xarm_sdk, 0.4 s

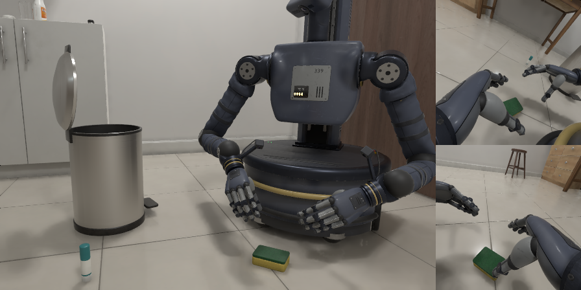R 404 -66 154, 3 53 -85, 95 24 19, 96, tips 15 -9 124, 21 102 125, 4 102 125, -12 102 122, -28 102 104. L 378 82 176, -19 -84 -51, -98 22 1, 96, tips 15 12 123, 21 -106 124, 4 -106 125, -13 -107 122, -28 -104 102. Camera 1218 230 506, -87 -45 -19, -46 89 1
right.set_servo_cartesian([403.5, -66.0, 154.3, 167.3, -29.9, 110.6])
right.set_gripper_position(849)
right.move_thumb(15.1, -8.6, 124.2)
right.move_index(20.8, 102.4, 125.3)
right.move_middle(3.8, 102.3, 125.4)
right.move_ring(-12.4, 102.4, 121.6)
right.move_little(-27.9, 101.7, 103.8)
left.set_servo_cartesian([378.0, 81.6, 176.3, 178.5, -59.5, -101.2])
left.set_gripper_position(850)
left.move_thumb(15.0, 12.0, 123.1)
left.move_index(21.1, -105.7, 124.2)
left.move_middle(4.0, -106.2, 125.3)
left.move_ring(-12.6, -106.9, 121.5)
left.move_little(-28.1, -104.4, 102.2)

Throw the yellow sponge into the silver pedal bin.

right.set_servo_cartesian([403.8, -45.4, 102.5, 170.3, -31.3, 110.9])
right.set_gripper_position(845)
right.move_thumb(15.2, -9.0, 123.9)
right.move_index(20.8, 102.5, 125.3)
right.move_middle(3.9, 102.8, 125.3)
right.move_ring(-12.4, 102.6, 121.5)
right.move_little(-27.8, 101.5, 103.8)
left.set_servo_cartesian([378.0, 81.6, 176.4, 178.6, -59.6, -101.2])
